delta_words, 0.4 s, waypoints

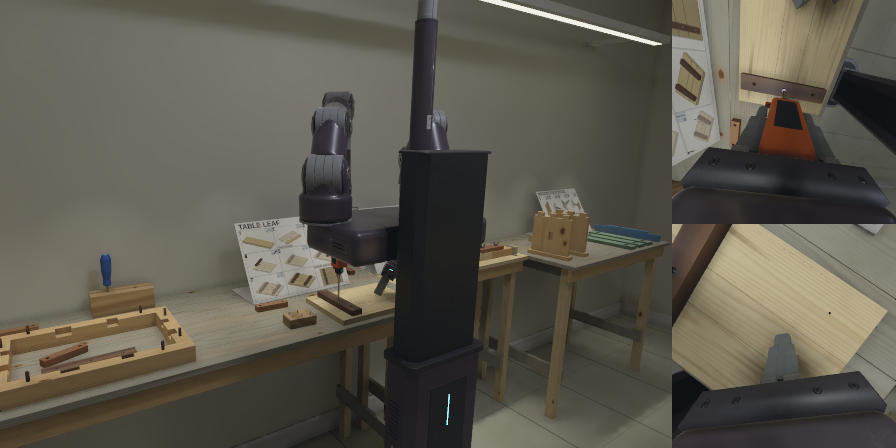R 164 558 1565, -41 91 9, 20 0 98, 0. L 18 402 1466, 0 100 0, 56 0 -83, 46. Base. Camera 1414, 0 20 98, 100 -2 0

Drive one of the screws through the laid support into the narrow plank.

R left 1 down 7 tipaway 0 open 1 L down 11 away 1 tipaway 0 close 10 B500500500
